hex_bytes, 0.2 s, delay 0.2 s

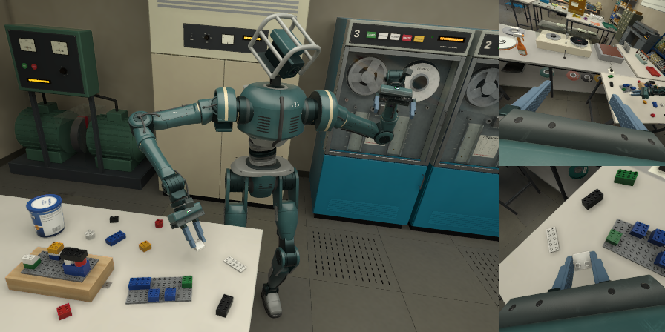R -122 724 870, 45 79 -41, -68 0 -74, 30. L 537 305 1127, -26 43 -86, -96 -3 28, 110. Base. Camera 818, 3 44 90, 100 -7 0

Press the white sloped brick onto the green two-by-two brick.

88F8D087D6E07FF971FFC800800800800800800000800800800
